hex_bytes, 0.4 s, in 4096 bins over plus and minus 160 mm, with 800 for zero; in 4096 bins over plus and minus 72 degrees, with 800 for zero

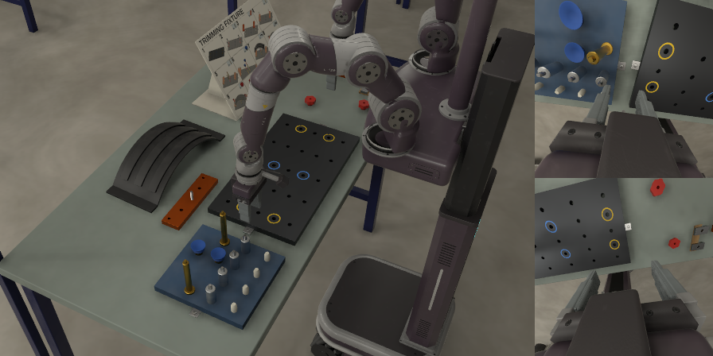R 214 1084 1572, 0 100 0, 45 0 89, 94. L -45 1190 1115, 1 100 1, 46 -2 89, 47. Base. Camera 1320, 0 69 72, 100 0 0

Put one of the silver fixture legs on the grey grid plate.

8017F77FF8008008000007A05EB90E800800800808800800800
